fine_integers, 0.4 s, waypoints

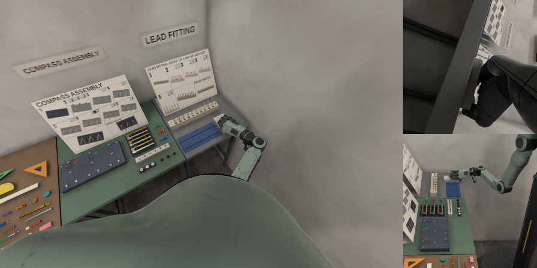R 705 10 831, 93 28 -24, -24 95 18, 0, tips 22 43 128, 24 69 131, 8 52 90, -13 48 79. Base. Head 14 56. Camera 99 17 1532, 54 14 -83, 25 -97 0
70470,964,83068,-939,18221,3411,0,2183,4335,12815,2444,6937,13065,807,5234,8960,-1330,4823,7941,0,0,0,2501,9801

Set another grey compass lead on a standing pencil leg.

70424,1043,82703,-934,18247,3416,48,2171,4734,12907,2444,6437,13065,782,5275,8944,-1331,4854,7888,29,2,0,2501,9801
